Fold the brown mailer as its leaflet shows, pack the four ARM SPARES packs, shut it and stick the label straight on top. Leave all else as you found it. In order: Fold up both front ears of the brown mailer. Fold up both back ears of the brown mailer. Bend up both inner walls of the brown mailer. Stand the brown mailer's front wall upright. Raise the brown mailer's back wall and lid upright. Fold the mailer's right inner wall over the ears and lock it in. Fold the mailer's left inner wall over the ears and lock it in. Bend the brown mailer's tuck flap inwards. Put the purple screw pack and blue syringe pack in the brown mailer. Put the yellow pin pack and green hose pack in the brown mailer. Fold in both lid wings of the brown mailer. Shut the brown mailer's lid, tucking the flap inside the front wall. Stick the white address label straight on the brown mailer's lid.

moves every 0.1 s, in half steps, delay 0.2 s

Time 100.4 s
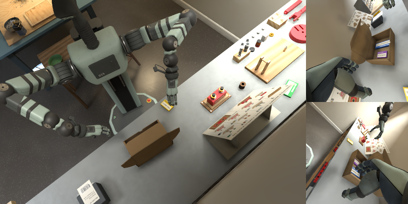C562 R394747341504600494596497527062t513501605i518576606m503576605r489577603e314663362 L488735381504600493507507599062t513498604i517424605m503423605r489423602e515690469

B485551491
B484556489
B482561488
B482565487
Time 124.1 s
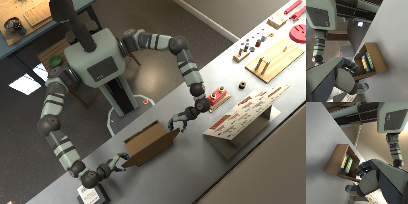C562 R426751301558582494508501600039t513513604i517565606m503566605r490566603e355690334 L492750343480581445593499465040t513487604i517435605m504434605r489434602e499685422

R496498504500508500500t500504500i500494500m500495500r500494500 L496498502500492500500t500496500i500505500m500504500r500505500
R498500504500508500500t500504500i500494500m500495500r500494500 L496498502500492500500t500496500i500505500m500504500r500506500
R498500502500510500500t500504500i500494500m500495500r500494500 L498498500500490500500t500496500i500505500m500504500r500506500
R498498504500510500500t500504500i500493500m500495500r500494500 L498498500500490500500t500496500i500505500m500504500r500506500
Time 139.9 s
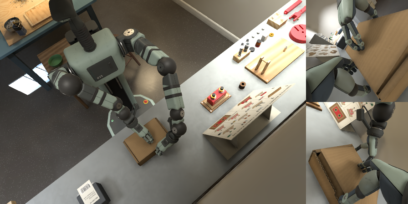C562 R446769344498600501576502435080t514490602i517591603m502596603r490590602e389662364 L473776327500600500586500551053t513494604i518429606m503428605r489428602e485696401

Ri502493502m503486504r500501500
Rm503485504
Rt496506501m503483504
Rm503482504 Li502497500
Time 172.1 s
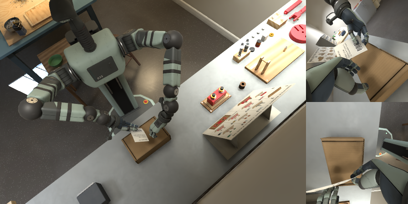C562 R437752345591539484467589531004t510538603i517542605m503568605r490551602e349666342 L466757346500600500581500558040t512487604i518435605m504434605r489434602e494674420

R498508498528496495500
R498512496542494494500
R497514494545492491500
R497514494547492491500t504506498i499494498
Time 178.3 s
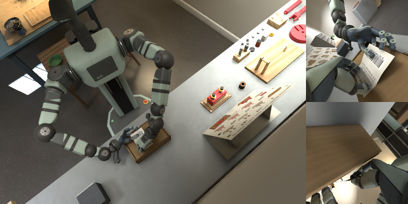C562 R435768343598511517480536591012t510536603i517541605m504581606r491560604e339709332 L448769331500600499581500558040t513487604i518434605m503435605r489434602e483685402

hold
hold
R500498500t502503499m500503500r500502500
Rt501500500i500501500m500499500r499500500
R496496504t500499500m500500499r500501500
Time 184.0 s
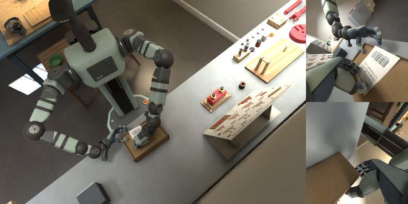C562 R418774346593533517474526593049t512508605i518570605m504570605r490570602e329702333 L443769335500600500587500549039t512486605i518435605m503435605r489434602e483683403

R500504502 L500500504
R500508502 L500502504
hold
Rt503501500
Rt504502500
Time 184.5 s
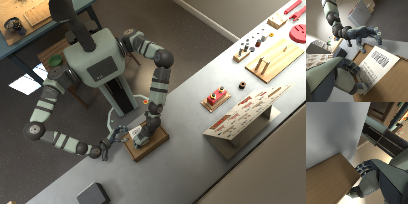C562 R418775346593533517474526593049t510508605i518570605m504570605r490570602e330703333 L443769335500600499587500549039t512486605i518435605m503435605r489434602e483683403

Rt505502500 Lm501500500
Lt501501500
R500502504
R500504504t506502500
L502502502
Rt507503500 L506502499500498500500m500499500
L508502495500494500500
Rt508503500 L510500495500492500500m499499500
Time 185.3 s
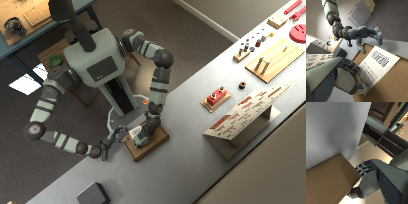C562 R418775347593533517474527593050t510508604i518570605m504570605r490570602e330703333 L443769335500600499587500549039t513487604i518435605m504435605r489434602e483683403

Rt508504500 L511500493500492500500t499501500
L511500493500494500500
Rt509504500 L510500495500494500500
L508500495500494500500t498501500
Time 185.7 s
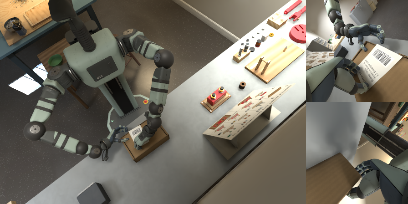C562 R418775347593533517474527593050t511508604i518570605m504570605r490570602e330703333 L445769334500600500585500553040t514487604i518435605m503434605r489434602e483684403

L508500495m500501500
Rt509504500 L506500497500496502500
Rt510504501 Lt499500500
Lt500499500
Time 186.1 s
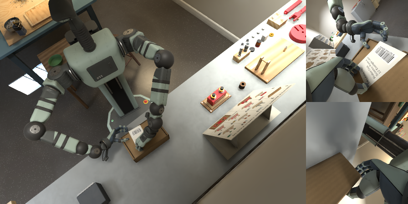C562 R418775347593532517474527593049t511508604i518570605m504570605r490570602e330703333 L446769332500600500583500556041t513487604i518435605m503434605r489434602e483684403

Rt510505500
R500506502502500504500t510505500
hold
Rt511505500 Lt501499500
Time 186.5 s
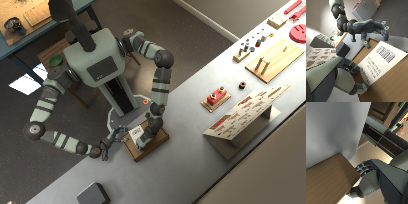C562 R418775347593532517474527593049t512508604i518570605m504570605r490570602e330703333 L447769332500600500582500557040t512487604i518435605m503435605r489434602e483685403

R498504502t506504500i500498500m500499500r500498500 L505498506
R498492504t503506500i500495500m500495500r500495500 L533484527
R499480506500500502500t502509500i500492500m500492500r500492500 L563472550
R499474514488500501500t501511500i500490500m500490500r500495500 L581474566e553478565
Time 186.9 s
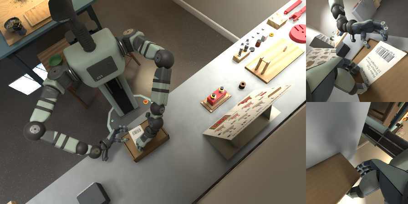C562 R418775346593533517474526593048t511509604i518569605m504570605r490569602e330703333 L447769333500600500582500557040t513487604i518435605m503435605r489434602e483684403

R500476522474502503500t500504500i500495500m500495500r500495500 L581490570500500498500e548490561
R501484528458502506500t499503500i500496500m500495500r500495500 L559506550
R503490530446504507500t500501500m499500500 L531518525
R503494528442504506500t500508499i499495499m500498500 L509522507
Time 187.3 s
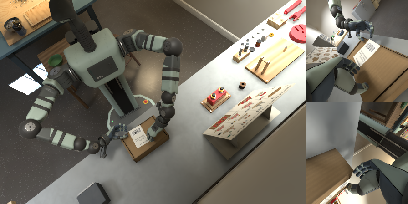C562 R418770349592536512474537589030t513518605i518560605m504561605r490562602e328698334 L463766345500600500582500557039t513487604i518435605m503435605r489434602e493680415

R503496526442504506500t500502500i500499500 L502520502
R508500521441504508500t500504500i500497500m500498500 L498512502
R516502516440504506500t500498500i500501500
R521506510440504506500i500501500 Lm500499501
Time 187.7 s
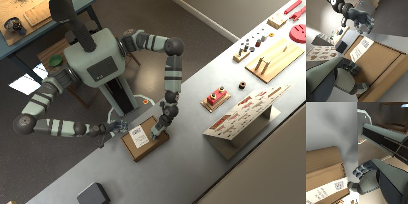C562 R419769354591542493474568568023t513522604i518557605m504558605r490558602e329688335 L465770347500600500582500557039t513487604i518435605m503436605r489434602e495682417

R521510504444504506500e586482499 Li500500501m501499501
R514506501464502504500 Lm501499501
R506502499486502501500 Lm501498501
hold
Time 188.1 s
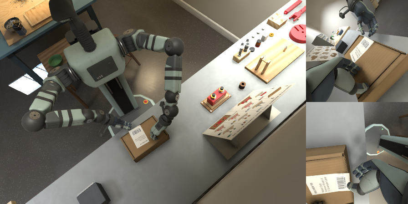C562 R423771355589539475471589536024t513521604i518557605m503558605r490558602e344681335 L465770347500600499582500557039t513487604i518434605m503435605r489434602e495682417

L498504502
hold
hold
Lm499498501
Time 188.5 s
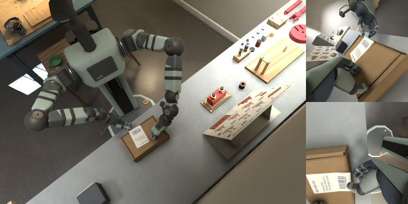C562 R423771354588539473471589534024t513520604i518557605m503558605r490558602e347681335 L465769347500600499582500557039t513487604i518435606m504435605r489434602e495682417

R498498500 Li499500499
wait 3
R504502496 L500506502i501500501
R505502491 L500508502
R505500491
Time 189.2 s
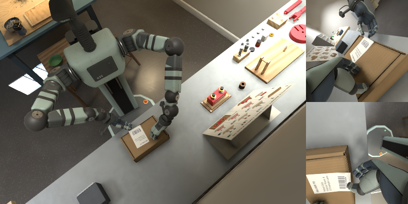C562 R423771354588539473471589535024t513520604i518557605m503558605r490558602e347681335 L465769347500600499582500557039t513487604i517435605m503435605r489434602e495682417

R502496496
R502490498
R500486500
R500484500 Li500500499
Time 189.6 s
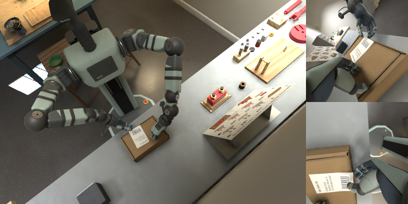C562 R424771353588539473471589535025t513520604i518558605m503558605r490558602e347681335 L465770347500600499582501557039t513487604i518435606m503435605r489434602e495682417

R500484500
R502486500 L500508502m500497501
R504486498
R506488495
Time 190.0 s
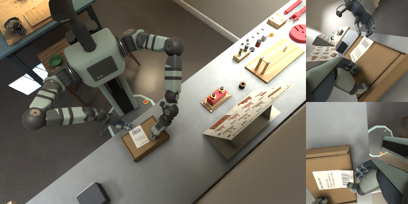C562 R424768353588539473471589535025t513520604i518559605m503558605r490558602e346678336 L465770347500600499582501557039t513487604i518435605m503435605r489434602e495682417

R507490493 Li500500501
R508492495 L500508504502500500500
R508494497
hold
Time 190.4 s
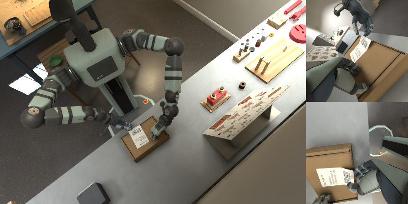C562 R425766351588539473471589535025t513520604i518558605m503558605r490558602e346677337 L465770347500600499582501557039t513487604i518435605m503435605r489434602e495682417

hold
hold
R502500498502500504500t500503500i500497500m500497500r500496500
R508500495505498506500t500504500i500495500m500495500r500494500 Lm500497502
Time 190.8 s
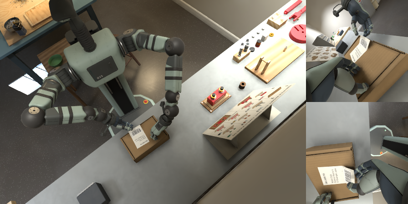C562 R426765351588539473471589534025t513520604i518558605m503558605r490558602e346676337 L465770347499600499582501557039t513487604i518435606m503435605r489434602e495682417

R512502497507498509500t500504500i500495500
R512504499509498511500t500504500i500495500m500495500r500495500
R514504501509500511500t500503500i500496500m500496500 Li500500499
R516504502509500509500t500503500
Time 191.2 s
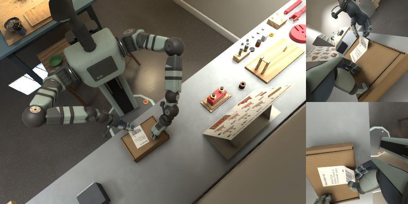C562 R428766350586544476467586538016t513524604i518553605m503553605r490553602e348675337 L465770347499600499582501557039t513487604i518435606m503435605r489434602e495682417

R517504504509498509500t499500500i500499500m500499500
R515502505507498509500t500505499i500496499m500499500 Li500499500m500496501
R512500503507500507500t500500501i500499500
R508498501507500505500t500501500i500499500
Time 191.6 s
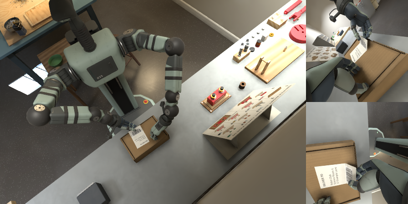C562 R431767351583551479460581543010t513527604i518550605m503550605r490550602e353675338 L465770347499600499582501557039t513487604i518435605m503435605r489434602e495682417

R504498500504500504500t501507498i500497499m500498499
Rt500501500i500501500m500501500
Rm500501500 Lt500501500
hold
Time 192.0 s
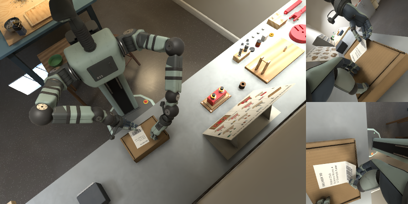C562 R433767351581555481457578546003t513531603i518547605m503548605r490550602e356674339 L465770347499600499582501557040t513486604i518434605m503434605r489434602e495682417

Rt500500501i500499500m500499500r500498500 Lt499501500m499497502
R498500502t500504500i500496500m500496500r500494500
R498502504t500505500m500496500
Rt500506500i500495500m500495500r500494500
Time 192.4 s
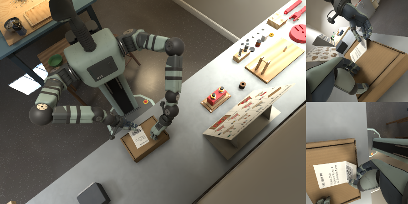C562 R433767351581555481457578545006t513529605i518548605m503549605r490549602e356674339 L465770347499600499582501557040t513487604i518434605m503434605r489434602e495682417

R498502502t500505500i500495500m500495500 L500508502m500496502
Rt500504498i500498499m500501500r500497500
Rt500506497i499498498m500501499
Ri499497498
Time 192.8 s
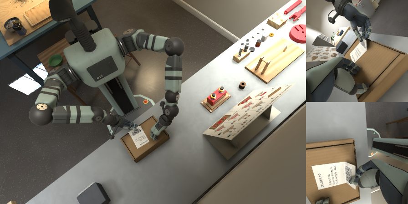C562 R432767352581555481457578546000t513533606i518545606m503543605r490542603e356674339 L465770347499600499582501557040t512487604i518434605m503435605r489434602e495682417

Rt500507498i499493498m500497500r500497499 Lm500496502
Rt501506499
R500496500t501504499i500494498m500498500
R500492500t501505499
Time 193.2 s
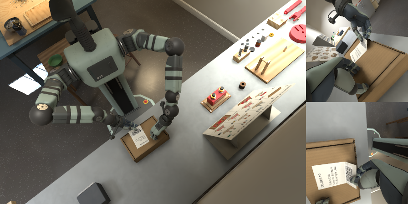C562 R432768351581555481457578546000t512535604i517546606m503544605r490540602e356674339 L465770347499600499582501557040t512487604i518434605m503435605r489434602e495682417

R500490500
R500490498i500495499
R502490496
R502490496
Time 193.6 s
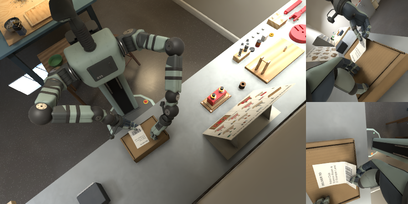C562 R432766351581555481457578546000t513534605i518545606m503543605r490539602e356674339 L465770347499600499582501557040t512487604i518434605m503435605r489434602e495682417

hold
hold
Lm500495502
hold
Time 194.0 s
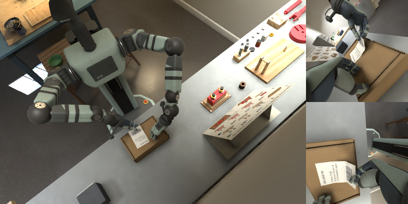C562 R433765351581555481457578546000t513534605i518545606m503543605r490539602e355673339 L465770347499600499582501557040t512487604i518434605m503435605r489434602e495682417

R500500500
R502494498498500498500
R504486496496500496500
R503478494495500494500
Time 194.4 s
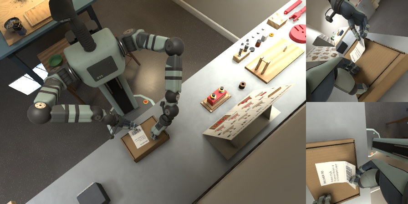C562 R433765351581555481457578546000t513534605i518545606m503543605r490539602e355673339 L465770347499600499582501557040t512487604i518434605m503435605r489434602e495682417

R503474492495500494500
R505474491493500493500
R505472491493500493500
R503468494493500493500
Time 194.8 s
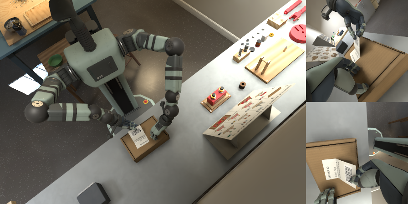C562 R434760349583551479460581543000t513534605i518545606m503543605r490539602e353671340 L465770347499600499582501557040t512487604i518434605m504435605r489434602e495682417

R503466494493500493500
R503470492493502491500
R505474489493500489500 Lm500496501
R503478492493496491500
